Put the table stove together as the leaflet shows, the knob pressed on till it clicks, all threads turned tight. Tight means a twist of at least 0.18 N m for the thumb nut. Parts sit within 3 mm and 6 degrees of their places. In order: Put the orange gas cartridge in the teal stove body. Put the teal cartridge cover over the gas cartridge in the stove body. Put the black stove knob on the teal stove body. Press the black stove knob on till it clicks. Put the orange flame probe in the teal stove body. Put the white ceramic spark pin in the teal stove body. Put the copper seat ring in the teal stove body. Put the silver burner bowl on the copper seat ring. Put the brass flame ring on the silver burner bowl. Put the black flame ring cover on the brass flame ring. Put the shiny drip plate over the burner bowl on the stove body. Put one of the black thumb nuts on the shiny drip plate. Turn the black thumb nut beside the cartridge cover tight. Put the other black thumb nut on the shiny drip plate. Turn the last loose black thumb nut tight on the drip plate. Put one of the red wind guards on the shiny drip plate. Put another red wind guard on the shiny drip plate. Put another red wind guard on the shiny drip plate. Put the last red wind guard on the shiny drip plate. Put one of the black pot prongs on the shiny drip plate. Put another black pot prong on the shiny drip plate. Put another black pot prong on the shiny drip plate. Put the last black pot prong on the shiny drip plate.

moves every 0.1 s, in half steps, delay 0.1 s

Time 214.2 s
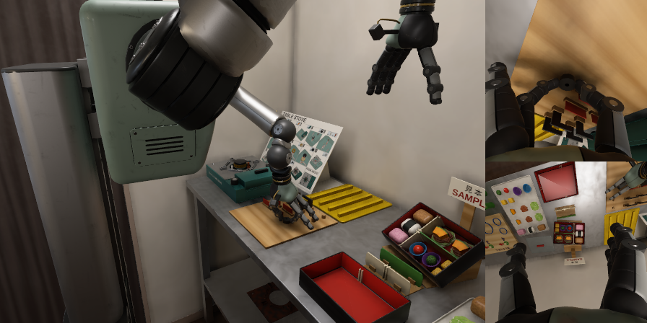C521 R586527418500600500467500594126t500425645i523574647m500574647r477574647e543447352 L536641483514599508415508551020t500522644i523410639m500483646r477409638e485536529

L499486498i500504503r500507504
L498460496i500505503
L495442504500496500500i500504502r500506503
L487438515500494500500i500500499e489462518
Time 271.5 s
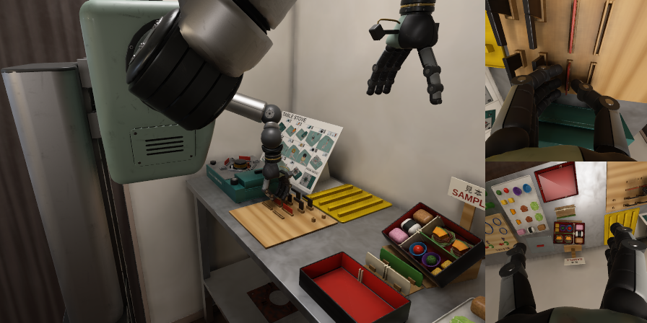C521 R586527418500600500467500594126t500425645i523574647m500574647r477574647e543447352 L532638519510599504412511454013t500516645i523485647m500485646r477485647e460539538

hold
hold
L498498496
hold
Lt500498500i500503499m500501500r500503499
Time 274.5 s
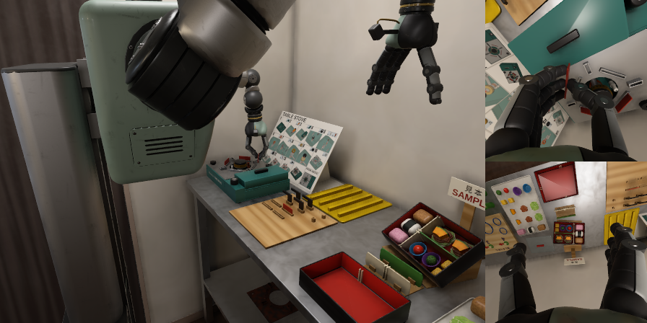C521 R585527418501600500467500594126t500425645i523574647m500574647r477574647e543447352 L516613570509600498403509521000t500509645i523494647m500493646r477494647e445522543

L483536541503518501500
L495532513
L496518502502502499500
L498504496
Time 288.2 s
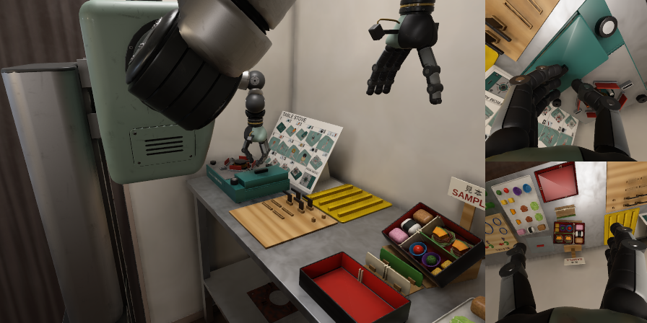C521 R586527418501600500467500594126t500425645i523574647m500574647r477574647e543447352 L515611547501600506410498543015t500518645i523484647m500484646r477484647e445520544

L532500468494574507500e552486498
L533498467495574504500e554478498
L531502466496572506500e550482495
L532504468495574504500e552484494
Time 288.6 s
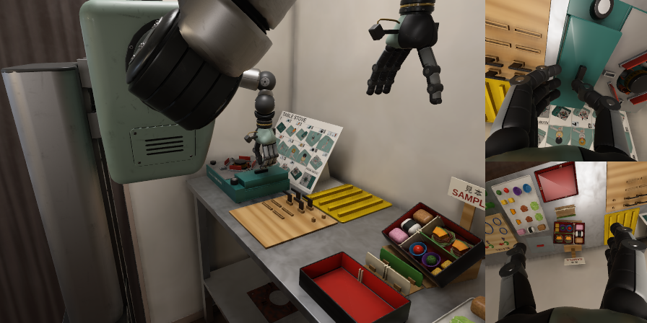C521 R586527418501600500467501594126t500425645i523574647m500574647r477574647e543447352 L523612540498600503452496588015t500518645i523484647m500484646r477484647e457516543

L532508468494574505500e553492491
L532510468494572505500e550500488
L532514468493574503500e553504487
L530518469493574503500
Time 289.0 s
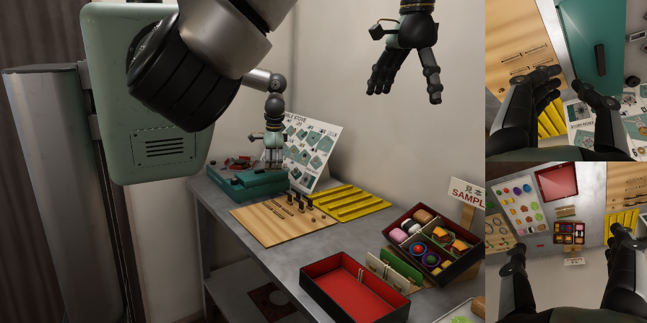C521 R586527418501600500467500594126t500425645i523574647m500574647r477574647e543447352 L530615533495600500506500600015t500518645i523484647m500484646r477484647e467516541

L532520468492574501500
L531522466492572501500
L529522467492572501500
L530526469492572501500
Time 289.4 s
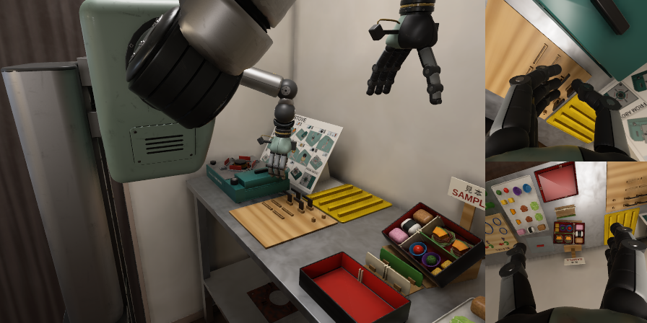C521 R586527418501600500467500594126t500425645i523574647m500574647r477574647e544447352 L537620526493600497558506581015t500518645i523484647m500484646r477484647e477517537

L529530472493564499500
L522534477495552498500
L513536485497532499500
L505534491498516501500e524512485
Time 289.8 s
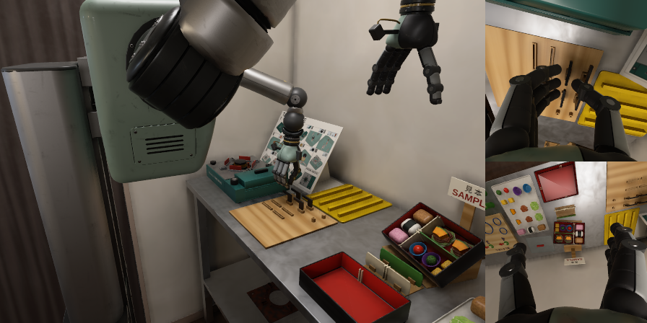C521 R586527418500600500467500594126t500425645i523574647m500574647r477574647e544447352 L543627521492600496587509549015t500518645i523484647m500484646r477484647e485521533

L500518496
hold
hold
hold
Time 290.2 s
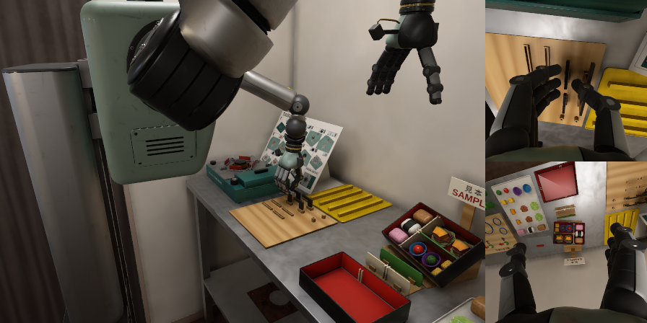C521 R585527418501600500467500594126t500425645i523574647m500574647r477574647e543447352 L543631521491599495588510546015t500518645i523484647m500484646r477484647e486521533

hold
hold
L497498499
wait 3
L497508497
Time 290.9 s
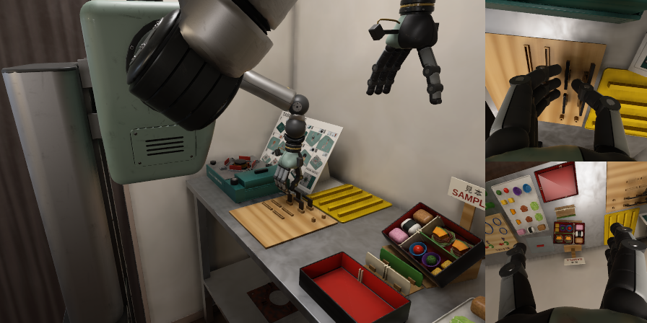C521 R586527418500600500467500594126t500425645i523574647m500574647r477574647e543447352 L543631521491599495588510546015t500518645i523484647m500484646r477484647e486521533

L496520495497502499500
L496522495
L498516496500500500500
L499508498
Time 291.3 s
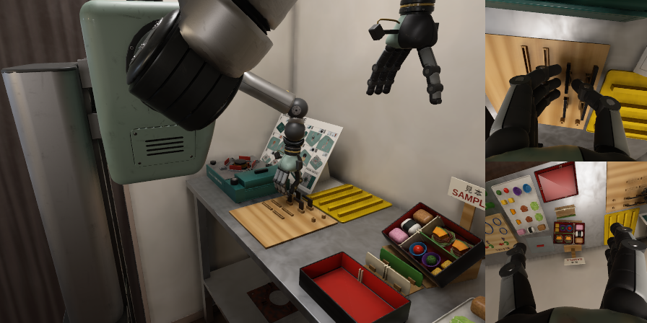C521 R586527418500600500467500594126t500425645i523574647m500574647r477574647e543447352 L542635520491599494589510545015t500518645i523484647m500484646r477484647e487523532

hold
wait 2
Lt500497500i500503500m500503500r500504500
Lt500495500i500505500m500504500r500505500
Lm500504500r500505500
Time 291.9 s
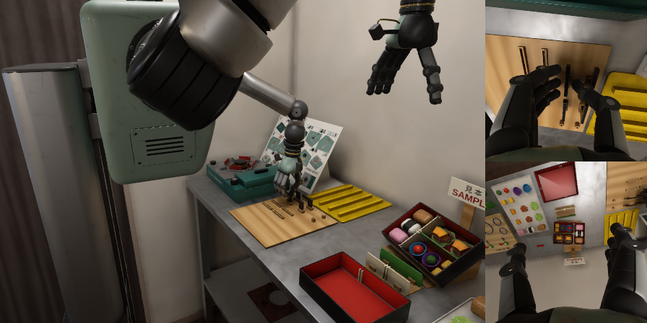C521 R585527418501600500467500594126t500425645i523574647m500574647r477574647e543447352 L542636520491599495589510545013t500517645i523485647m500485646r477486647e487524532

Lt500495500i500505500m500504500r500505500
Lt500495500i500505500m500504500r500505500
Li500505500m500504500r500505500
Lt500501500i500502500m500505500r500503500
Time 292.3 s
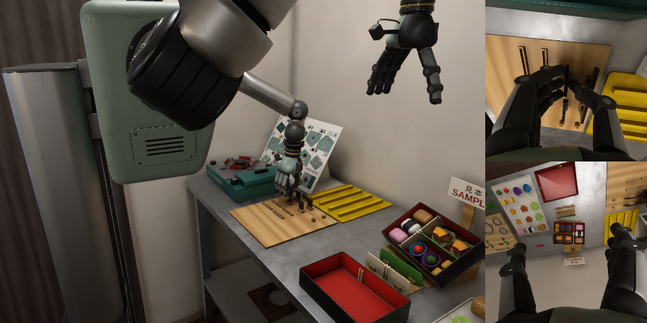C521 R586527418500600500467500594126t500425645i523574647m500574647r477574647e543447352 L543636520491599495589510545004t500512645i523490647m500490646r477491647e487524532

Li500500499m500505500r500500499
Lt500495498i500503498m500501499r500503498
Lt500486494i500507497m500503498r500507497
Lt500479490i500511496m500507496r500511496
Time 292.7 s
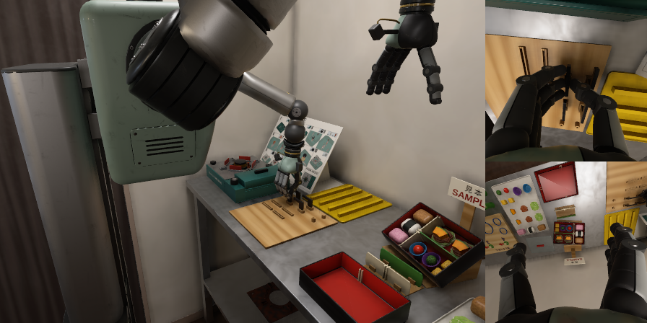C521 R586527418501600500467500594126t500425645i523574647m500574647r477574647e543447352 L543636520491599495589510545003t500513645i523492646m500492647r477492646e487524532

Lt500478489i500512495m500509495r500512495
Lm500510496
Lt500480490m500509496
hold
hold
